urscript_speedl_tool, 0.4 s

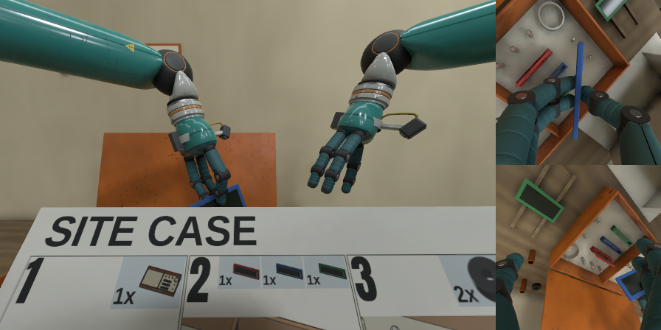R 163 63 307, -31 95 2, -70 -21 -69, 126, tips 0 -72 145, 12 71 146, -12 70 147. L -56 88 305, 33 94 -1, 64 -24 -73, 0, tips 0 8 145, 12 -9 146, -12 -9 145. Base. Head 0 5. Camera 306, 0 9 100, 100 0 0

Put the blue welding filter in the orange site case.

speedl(in_tool([0.015, -0.047, 0.066, 0.18, 0.10, 0.49]), a=5) # right
rq_move(2) # right
set_thumb([0.000, 0.000, 0.000]) # right
set_index([0.000, 0.000, 0.000]) # right
set_middle([0.000, 0.000, 0.000]) # right
speedl(in_tool([-0.020, -0.027, 0.033, 0.08, -0.19, 0.48]), a=5) # left
rq_move(255) # left
set_thumb([0.000, 0.000, 0.000]) # left
set_index([0.000, 0.000, 0.000]) # left
set_middle([0.000, 0.000, 0.000]) # left
set_base([0.000, 0.000, 0.000])
set_head([0.00, 0.00])
